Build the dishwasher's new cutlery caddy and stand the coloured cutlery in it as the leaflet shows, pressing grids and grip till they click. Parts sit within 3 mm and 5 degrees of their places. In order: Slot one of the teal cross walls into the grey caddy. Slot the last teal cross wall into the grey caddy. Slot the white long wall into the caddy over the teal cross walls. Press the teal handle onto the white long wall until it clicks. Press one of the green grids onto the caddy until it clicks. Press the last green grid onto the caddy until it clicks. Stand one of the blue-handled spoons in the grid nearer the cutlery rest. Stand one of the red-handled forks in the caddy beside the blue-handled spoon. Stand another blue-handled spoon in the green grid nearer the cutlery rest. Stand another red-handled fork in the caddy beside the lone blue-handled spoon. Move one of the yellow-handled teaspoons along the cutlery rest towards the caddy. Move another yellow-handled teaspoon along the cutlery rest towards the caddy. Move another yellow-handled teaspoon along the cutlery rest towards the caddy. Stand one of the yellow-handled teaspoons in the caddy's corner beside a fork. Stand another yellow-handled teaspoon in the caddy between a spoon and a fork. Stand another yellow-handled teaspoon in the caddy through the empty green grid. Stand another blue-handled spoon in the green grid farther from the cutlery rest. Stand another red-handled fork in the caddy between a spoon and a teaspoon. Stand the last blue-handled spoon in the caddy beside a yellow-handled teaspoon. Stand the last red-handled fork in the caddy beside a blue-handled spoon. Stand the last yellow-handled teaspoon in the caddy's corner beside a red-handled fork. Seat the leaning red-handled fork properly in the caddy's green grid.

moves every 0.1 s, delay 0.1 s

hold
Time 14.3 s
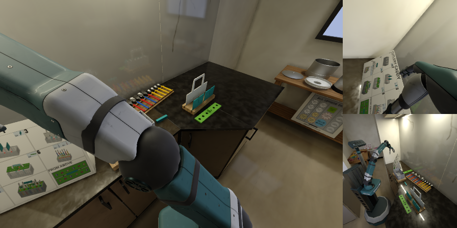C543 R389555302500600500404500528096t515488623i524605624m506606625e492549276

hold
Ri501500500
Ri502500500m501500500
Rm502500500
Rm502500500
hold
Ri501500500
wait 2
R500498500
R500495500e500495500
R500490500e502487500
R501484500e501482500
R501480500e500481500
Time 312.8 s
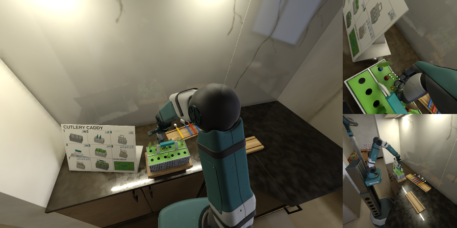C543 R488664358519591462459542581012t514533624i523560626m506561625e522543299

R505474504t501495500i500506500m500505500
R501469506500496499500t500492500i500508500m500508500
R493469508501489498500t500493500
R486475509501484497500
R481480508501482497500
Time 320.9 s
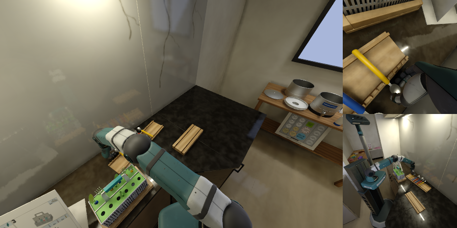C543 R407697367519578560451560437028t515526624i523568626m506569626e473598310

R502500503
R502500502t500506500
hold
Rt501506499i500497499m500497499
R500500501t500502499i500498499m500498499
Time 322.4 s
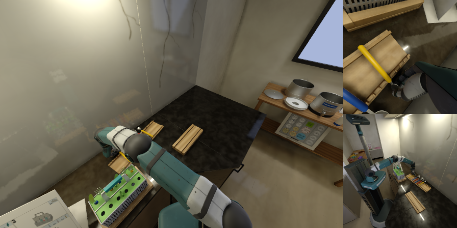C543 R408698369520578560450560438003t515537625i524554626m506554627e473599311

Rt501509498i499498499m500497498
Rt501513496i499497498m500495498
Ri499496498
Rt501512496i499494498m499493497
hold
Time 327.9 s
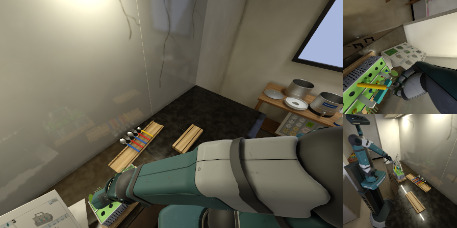C543 R444635291479576561419521446000t514539624i523554625m507552625e544532261

R499500500
hold
Rt503511497
hold
hold
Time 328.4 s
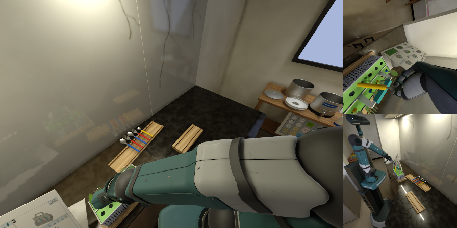C543 R443635291479576561419521445000t515539625i523554625m507552625e544532261

R494504501
R488508502
R488508502
R492505502
R497502501
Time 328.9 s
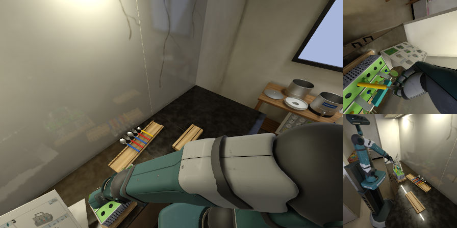C544 R439638292479577561419521445000t515540625i523554626m507552626e537532263

hold
R500500500
hold
hold
R499502502
R498505504500501500500
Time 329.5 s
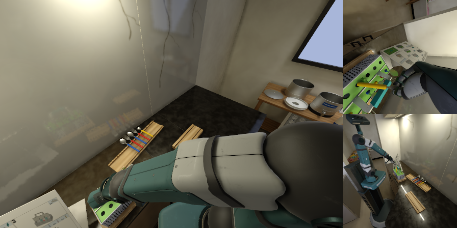C543 R438638293479576561419521446000t515540625i523554626m507552626e536532263

R497506504
R498506503
R499505502
R501504501
R501502501
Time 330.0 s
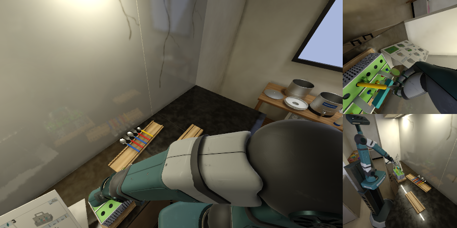C543 R438642294479576561418521446000t515540625i523554626m507552626e533533264

hold
hold
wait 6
R507502504499502497500
R513505508498503493500
R516509510497504490500
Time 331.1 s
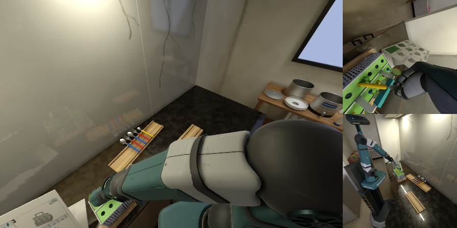C543 R441643296485578561418524448000t515539625i523554626m507552625e533533264

R517514511497504488500
R513520510497504489500i499492497m499498499
R509525508497503491500
R504530505
R499532502500500498500t500512496i498491497m501500500
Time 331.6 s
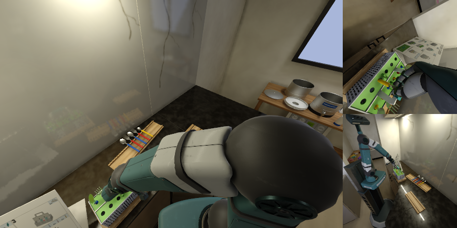C543 R447653299501582557420535451000t517538625i525556626m506551625e523534268

R499527501
R499519501
R501510501
hold
hold
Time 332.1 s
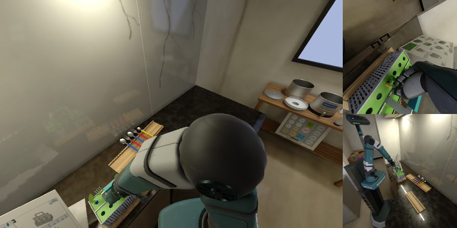C543 R446664300501582557420535451000t517539625i525556626m507552625e515537271

hold
Rt499511496m499499500
R502500502
R502502502
R502504501
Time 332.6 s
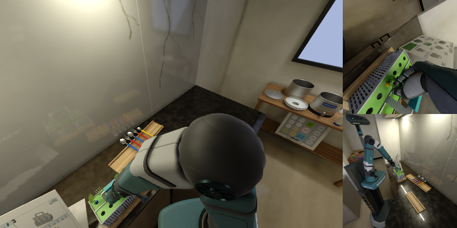C543 R446664300501582557420535451000t517539625i525556626m506552625e515537271

R502503501
hold
hold
R500500500500500500500
hold
R501500501
